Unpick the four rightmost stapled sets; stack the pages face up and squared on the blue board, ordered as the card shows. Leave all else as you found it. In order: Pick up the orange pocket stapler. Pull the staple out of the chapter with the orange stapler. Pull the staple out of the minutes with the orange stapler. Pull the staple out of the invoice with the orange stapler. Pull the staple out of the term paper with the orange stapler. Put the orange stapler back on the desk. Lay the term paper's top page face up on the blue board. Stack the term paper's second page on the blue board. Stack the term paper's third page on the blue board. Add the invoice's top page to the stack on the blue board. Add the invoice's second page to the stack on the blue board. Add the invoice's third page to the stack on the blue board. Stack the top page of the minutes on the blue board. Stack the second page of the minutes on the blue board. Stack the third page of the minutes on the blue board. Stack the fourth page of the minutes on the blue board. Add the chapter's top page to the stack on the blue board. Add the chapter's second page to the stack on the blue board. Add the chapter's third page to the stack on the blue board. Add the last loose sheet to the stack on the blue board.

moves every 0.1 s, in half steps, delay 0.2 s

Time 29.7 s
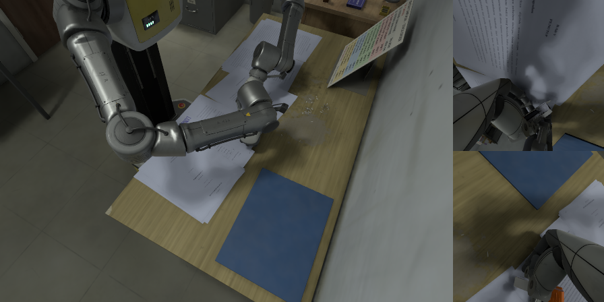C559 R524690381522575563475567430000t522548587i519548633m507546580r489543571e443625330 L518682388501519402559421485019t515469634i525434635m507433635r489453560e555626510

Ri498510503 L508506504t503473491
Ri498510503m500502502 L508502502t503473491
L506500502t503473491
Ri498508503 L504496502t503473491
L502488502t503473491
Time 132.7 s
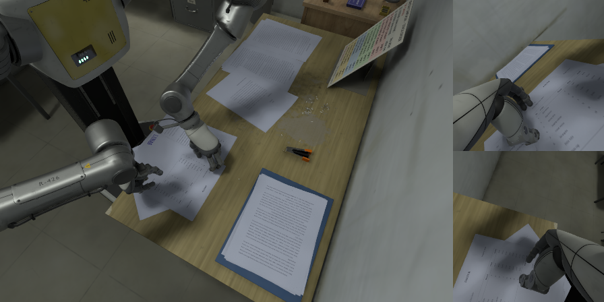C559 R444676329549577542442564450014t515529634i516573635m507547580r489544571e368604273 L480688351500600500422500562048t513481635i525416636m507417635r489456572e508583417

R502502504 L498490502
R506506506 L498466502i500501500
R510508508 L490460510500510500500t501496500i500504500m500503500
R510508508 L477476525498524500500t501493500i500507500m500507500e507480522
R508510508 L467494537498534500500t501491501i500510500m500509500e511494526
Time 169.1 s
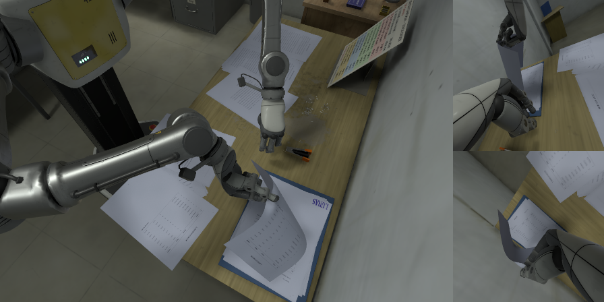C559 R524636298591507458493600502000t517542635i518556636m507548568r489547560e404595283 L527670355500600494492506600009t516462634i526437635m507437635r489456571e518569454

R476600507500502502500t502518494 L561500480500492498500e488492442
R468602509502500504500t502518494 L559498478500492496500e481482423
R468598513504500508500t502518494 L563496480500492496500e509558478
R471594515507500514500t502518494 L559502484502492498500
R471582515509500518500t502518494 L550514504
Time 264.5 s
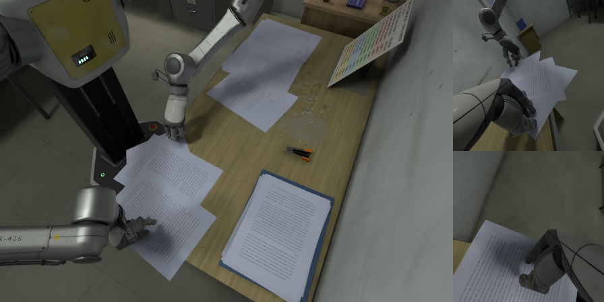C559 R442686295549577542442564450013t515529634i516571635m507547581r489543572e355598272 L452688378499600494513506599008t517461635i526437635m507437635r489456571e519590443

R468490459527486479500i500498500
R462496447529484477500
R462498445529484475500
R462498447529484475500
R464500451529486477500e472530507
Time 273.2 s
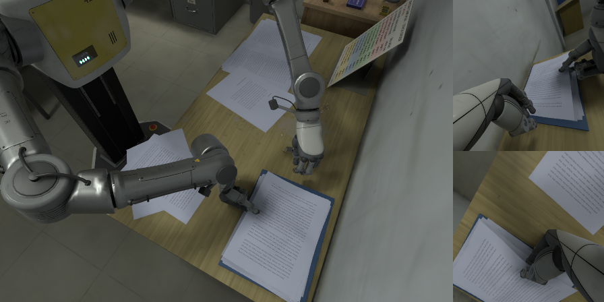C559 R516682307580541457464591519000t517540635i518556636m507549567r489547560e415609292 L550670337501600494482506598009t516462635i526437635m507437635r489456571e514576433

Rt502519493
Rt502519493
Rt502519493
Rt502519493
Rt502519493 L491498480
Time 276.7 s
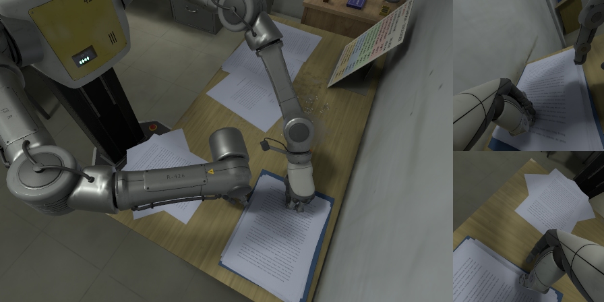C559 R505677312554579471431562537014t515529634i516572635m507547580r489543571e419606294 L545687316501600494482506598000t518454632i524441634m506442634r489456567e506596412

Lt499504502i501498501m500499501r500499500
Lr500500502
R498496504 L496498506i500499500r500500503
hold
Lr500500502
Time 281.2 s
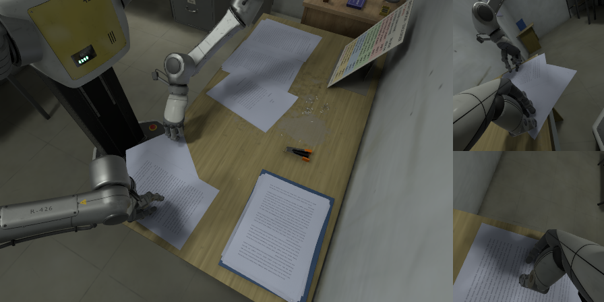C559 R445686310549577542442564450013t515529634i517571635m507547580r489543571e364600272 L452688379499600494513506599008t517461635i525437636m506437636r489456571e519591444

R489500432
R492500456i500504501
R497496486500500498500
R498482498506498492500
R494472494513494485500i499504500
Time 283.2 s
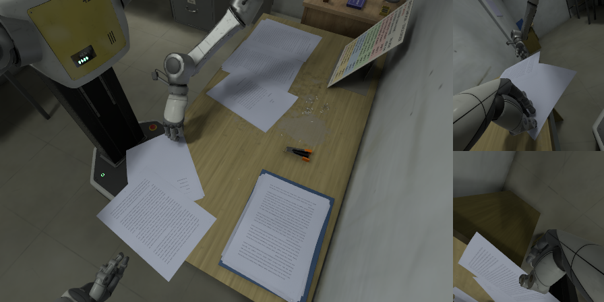C559 R426692274547501589499600499014t515529634i516572635m507547580r489543571e340623278 L451688378499600494513506599008t516462635i525437636m506437636r489456571e519591444

hold
Lt499504500
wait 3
R502498502
hold
R500498502
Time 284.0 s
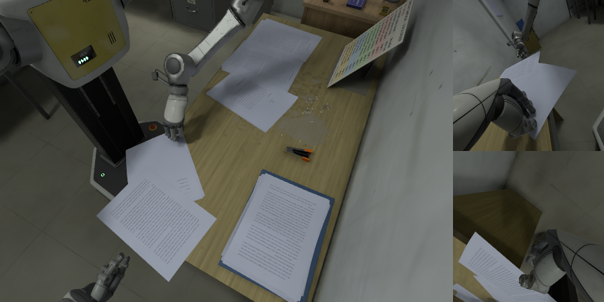C559 R426692274546500589500600500014t515529634i516572635m507547580r489543571e341626278 L451688378499600494513506599009t516462634i525437636m506437636r489456571e519592444

hold
hold
R499498514500508500500
R497498528500518500500
R495496534500522500500
R497496534500520500500t500502500i499499500 Lt499503502
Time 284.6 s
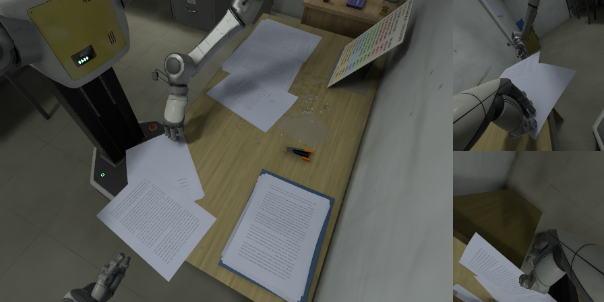C559 R427692275548500588500600500014t515529634i517572635m507547580r489543571e340626278 L452688378499600494513506599009t516462634i525437636m506437636r489456571e519592444

R509498538500514500500i500499500
R522500539t501506499i501494499m500500499r500500498
R521498531t500502500i500497500m500500501r499500500
R515498521t501504500i500496500r500500501
R506498512i500497501r500500501
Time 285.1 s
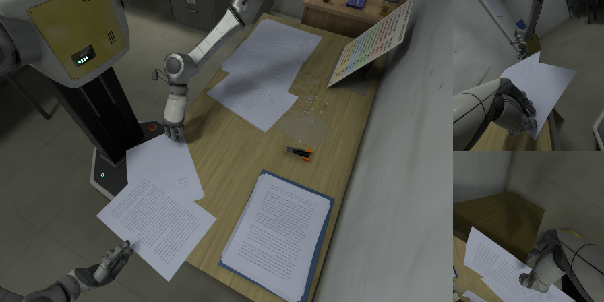C559 R429692284560500580500600500010t515532634i517570635m507547579r489543571e331624280 L451688378499600494513506599008t517461635i525437636m506437636r489456571e519591444

Rt500503500i500496500 Lt499504500
Rt500503500i500495500
Rt501503500i501494500
Rt501504500i501495500
Ri501494500
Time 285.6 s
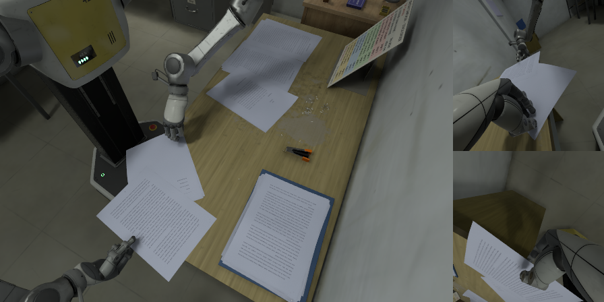C559 R431692286560500580500600500003t516536634i517564636m507547581r489543572e331624280 L451688378499600494513506599009t516462634i525437636m506437636r489456571e519591444

Rt500503501i500495500 Lt499504501
R500492502498500500500t501503500i501494499
R500468504490500506500t501505500i501494498
R502440504484500513500t501506500
R502424506484500513500t501504500i500497499
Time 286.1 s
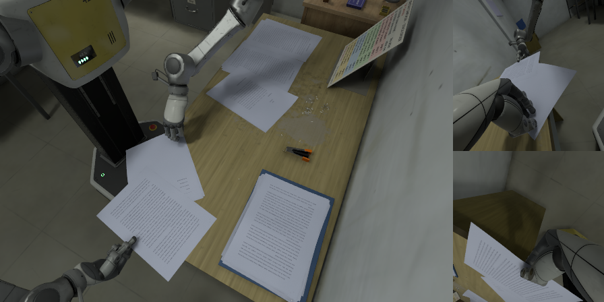C559 R431692286560500580500600500000t517541635i518557636m507547581r489543572e331624280 L451688378499600494513506599009t516462634i525437636m506437636r489456571e519592444

R504422510488502508500t501507498i501492498m500500499r500500499e492430490 L502500504e498498496
R506420512490502506500t501513495i502486495m500500496r500500497e494434494 L502484504e496478496
R506416512492502506500t502518493i503482493r500500497e494438496 L504466502e498462502
R504412512492502506500t502518493m500500496r500500497 L522458495t500499500
R504408512490502506500t502518493m500500497r500500497 L542460488t501497500
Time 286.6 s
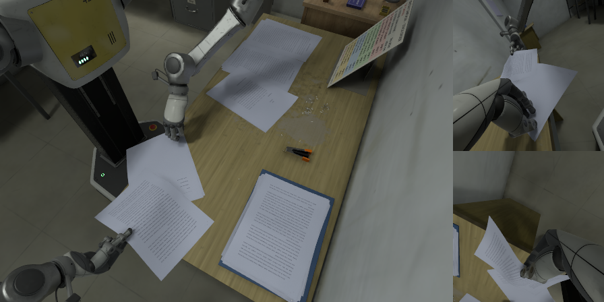C559 R432675288560515578491599488000t517541636i518556636m507547579r489544570e328606277 L452687379499600494513506599011t516464635i525437636m506437636r489456571e519590443

R506406512490502508500t502518494m500500497r500500497 L551462486t501497499
R511404514490502508500t502519494m500500497r500500497 L553464486
R515400513490506508500t502519494m500500497r500501497 L553464486
R523398515490510508500t502519494m500500497r500501497 L553464486
R539402515492518506500t502518493m500500497r500501497 L553466486e491458520
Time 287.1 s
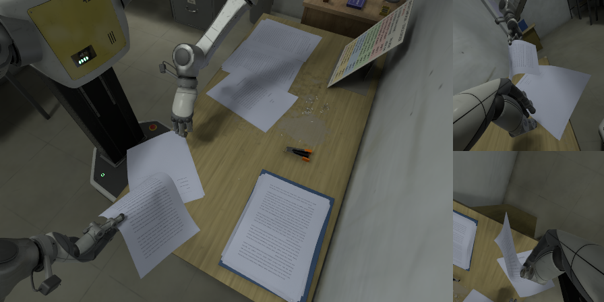C559 R434652290561526575484597480000t517541635i518556636m507547573r489544565e325590278 L461678376499600494513506599009t516462634i525437636m506437636r489456571e519577450

R555414514494526506500t502518493m500500497r500501498 L555470486500498500500e491462516
R566432511496534504500t502518493m500501498r500501498 L557476486e493470516
R572450511498538504500t502519494m500501498r500502499 L559482484500496498500
R574462511498538502500t502519494m500501499 L561488484500494498500
R574468511498538500500t502519494e561494486 L561490484500494500500
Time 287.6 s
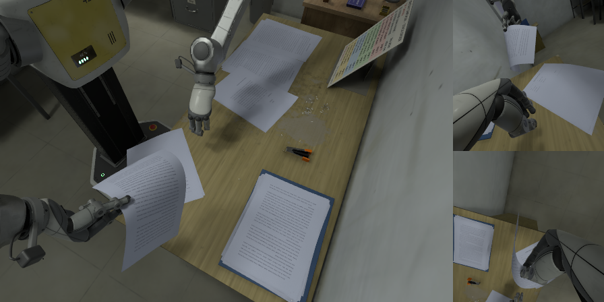C559 R446629292572535560473594478000t517540635i518555636m507548569r489545561e330582277 L476670371499600494512506599009t516462634i525437636m506437636r489456571e517566457

R574472511500538500500t502518494e570492487 L561494484498494500500
R576474511500540500500t502518493e576490489 L561498486498492500500
R581482513500540498500t502518493e580492491 L561502486500492500500
R585488513498540494500t502518494 L563500484500492498500
R587498515498538492500t502519494 L561500484500492498500
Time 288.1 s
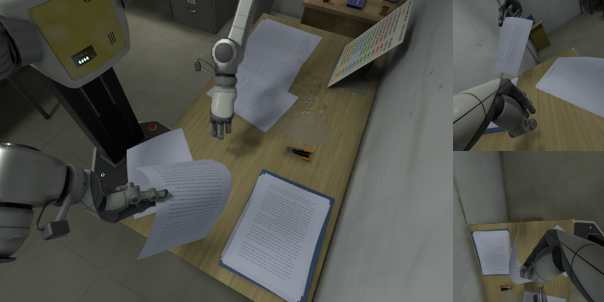C559 R466622293588536531466593488000t517541635i518556636m507549568r489547560e346580274 L492668366499600494507506600009t516462634i525437636m506437636r489456571e517565459

R589506517498538492500t502519494 L559500484498492498500
R593516518498538488500t502519494 L559500484498492500500
R595524518497538486500t502518493 L561500484500492500500
R595534520497536484500t502518493 L561502484500492498500
R595540520497534482500t502518493 L559500482500492498500
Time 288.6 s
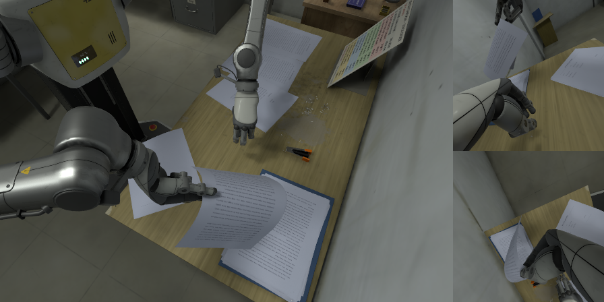C559 R490622295596529499471596498000t517541635i518556636m507549568r489547560e370579274 L509669361500600494500506600009t516462634i525437636m506437636r489456571e517566458

R597546520495534480500t502519494 L561500484498492498500
R599548520495534478500t502519494 L561500484498492500500
R599550522495534478500t502519494 L559500484500492500500
R591556522497532480500t502518494e610552558 L559500482500492498500
R551572516498522488500t502518493 L561498482500492498500
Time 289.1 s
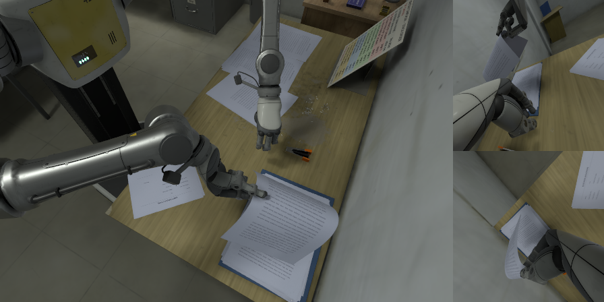C559 R517632298594513470487599502000t517541635i518556636m507549568r489547560e398586281 L525669357500600494493506600009t516462634i525437636m506437636r489456571e517568455

R506590510t502518493 L559500484500494498500
R480602507502502502500t502518494 L557498482500492498500
R474602507504500506500t502519494 L557500480500492498500
R472598509504500510500t502519494e502546506 L559500482500492498500
R472592511505500514500t502518494 L557500484500494498500
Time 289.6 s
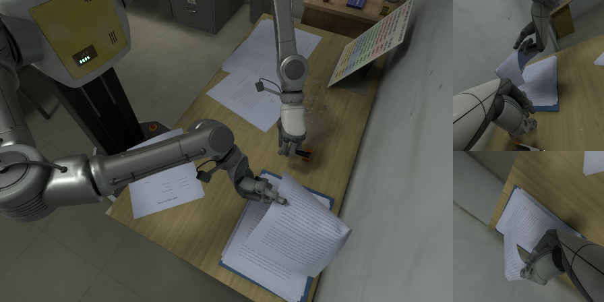C559 R528651301589504455496600502000t517541635i518556636m507549568r489547560e413600289 L542670352500600494486506599009t516462634i525437636m506437636r489456571e517571448

R472580513509500518500t502518493 L536498491
R472570513511500522500t502518493 L510498496498498500500
R472554513513500526500t502518494
R472538513513500528500t502519494 L496496496
R474520513513498528500t502519494 L486496459
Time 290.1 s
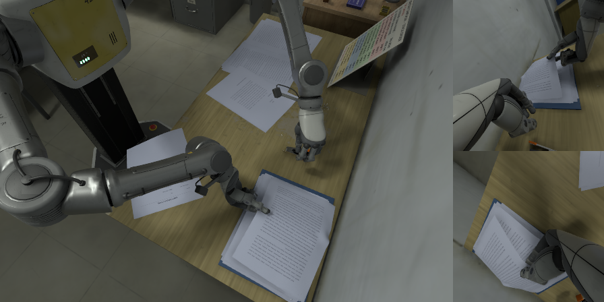C559 R521675304588519456483598508000t517541635i518556636m507549568r489547560e413609290 L553670348501600494482506598009t516462634i525437636m506437636r489456571e517574442

R478510509513498524500t502519494 L477498425
R488504504509500514500t502518493 L478498437
R494500500t502518493 L489498474
Rt502518493
Rt502519494
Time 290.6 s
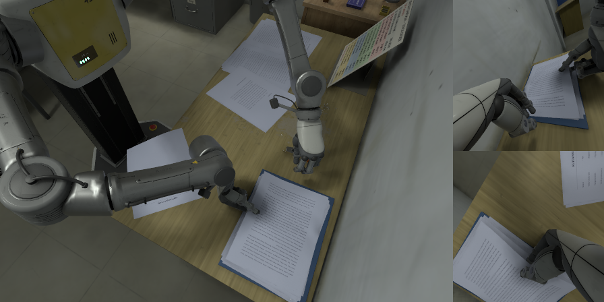C559 R516682306582541459464591518000t517541635i518556636m507549568r489547560e414610291 L550670337500600494482506598009t516462634i525437636m506437636r489456571e514575433

Rt502519494
Rt502519494
R498500498t502518494 L498500500
Rt502518493 L498500500
Rt502518493
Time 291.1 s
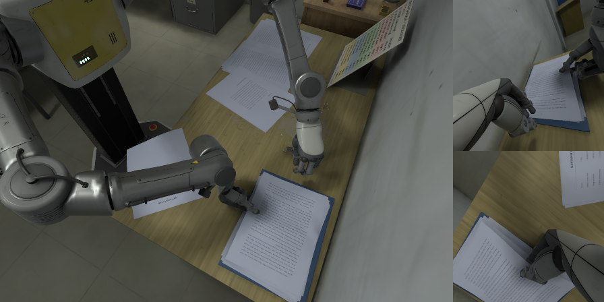C559 R516682307582541459463591518000t517541635i518556636m507549568r489547560e414610291 L550670337501600494482506598009t516462634i525437636m506437636r489456571e514576433

Rt502518494
Rt502519494
Rt502519494
Rt502519494 L493498480
Rt502518494 L484500443
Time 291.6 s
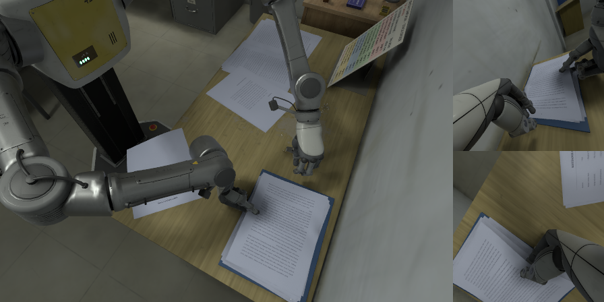C559 R516682306582541459463591518000t517541635i518556636m507549568r489547560e414610291 L550670337501600494482506598009t516462634i525437636m506437636r489456571e514576433

Rt502518493 L477506413
Rt502518493 L474514405
Rt502518493 L479536425
Rt502519494 L486566459
R498498502t502519494 L496572488
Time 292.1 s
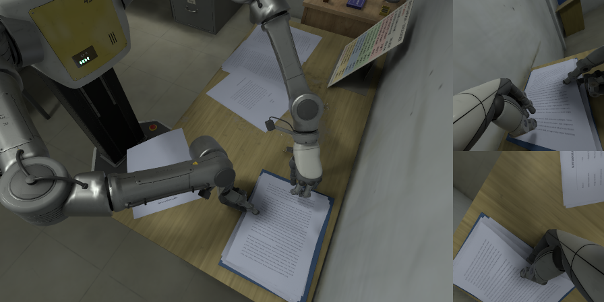C559 R516682306582541459463591518000t517541635i518556636m507549568r489547560e414610291 L545673319500600494482506598009t516462634i525437636m506437636r489456571e508581418

Rt502519494 L498554500
Rt502518494 L498526502
Rt502518493 L496510502
Rt502516494i503485494m500500501r500499501
Rt501509497i501494498m500499505r500498504 L498502504
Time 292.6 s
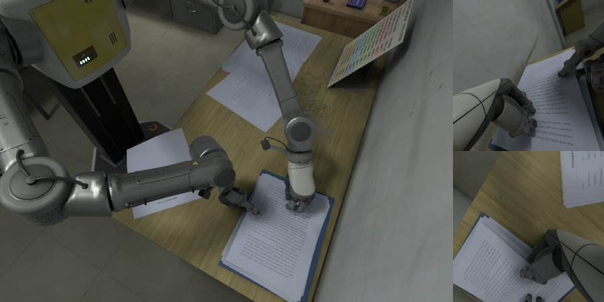C559 R516682306582541459463591518000t517541635i518556636m507549568r489547560e414610291 L545686316500600494482506598009t516462634i525437636m506437636r489456571e506595412

Rt500500499i499505500m500499509r500499507
Rt499496500i497508500m500501508r500498508 Li500500499
Rt499495499i498508499m500500507r500498507
Lm501500499
Rt500499500i500502500
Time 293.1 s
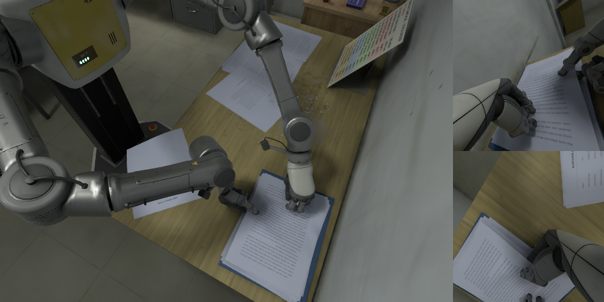C559 R515682306582541459463591518000t517539635i517561636m507548577r489544569e414610291 L545686316501600494482506598009t517462634i525437635m506437636r489456571e506595412

Lt500500501i500500501
R500494500502500508500t500498500i500502500 Li500499500
R504488498509500522500 Lt500495499i500501500m499502500r500500499
R508484498515500531500t499497500i499503500 Lt501492497i500503499m499505499r500500497
R508486498517500533500i499503500 Lt500495498m500503499
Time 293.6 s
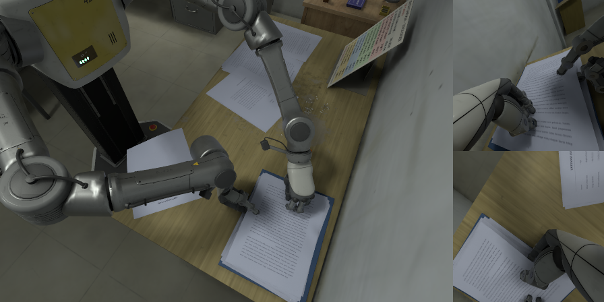C559 R515682306580545460460589519004t516536634i517565635m507547580r489543572e414610291 L545686316501600494482506598008t517461635i525437635m507437635r489456571e506595412

R502488502517500533500t499496500i499504500 Lt500499500i500501500m500501500r500500497
R496488504515500531500 Lt499502501m500499501r500500497
R482490511513500528500i500503500 Li500499501r500499498
R465492519511500524500t500498500i500503500 Lr500499500
R453490524509502518500 Lr500500501
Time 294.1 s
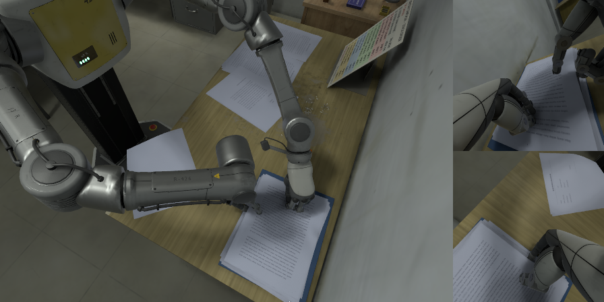C559 R515680306563571469436570531011t515531634i516570635m507547580r489543572e422608297 L545687316501600494482506598001t517456633i525439635m507440635r489456566e506595412

R453482524 Lt499502501r500500502
R465482517t500499500
R482490509 Lr500500502
hold
hold
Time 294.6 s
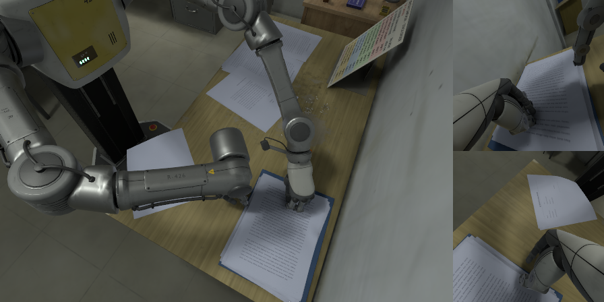C559 R505677312555579472429562535014t515530634i516572635m507547580r489543572e420606295 L545686316501600494482506598001t517457634i525439635m507440635r489456568e506595412

hold
hold
hold
R498496502 Lr500501501
hold
hold
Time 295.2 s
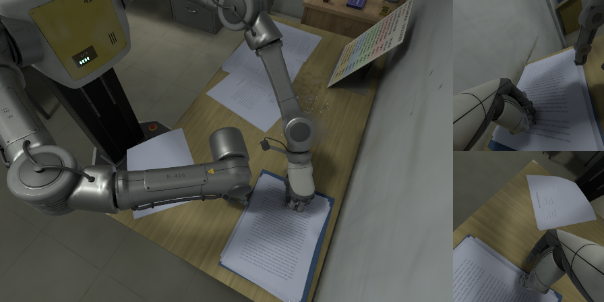C559 R505677312555579472429561535014t515529634i516572635m507547580r489543572e420606294 L545687316501600494482506598001t517457634i525439635m507440635r489456569e506595412

R498498502
hold
R494498508 L498494502
R465492533 L498468502
R434486561 L498446510500498498500
R417482577500496500500 L498454550502494498500t499507501i501495501m500495501
